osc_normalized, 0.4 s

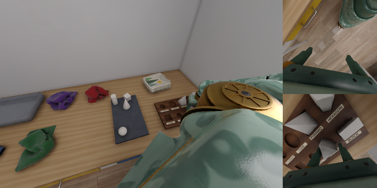R 109 -572 52, 0 0 -100, -90 -43 0, 54. L 296 379 194, -1 0 -100, -100 3 1, 110. Base. Head -49 46. Camera 118 -61 600, 46 -52 -72, -75 -66 0

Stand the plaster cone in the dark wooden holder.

[0.111, 0.112, 0.290, 0.001, -0.006, 0.078, 0.02, 0.000, 0.000, 0.000, 0.000, 0.000, 0.000, -1.00, 0.000, 0.000, 0.000, 0.000, 0.000]
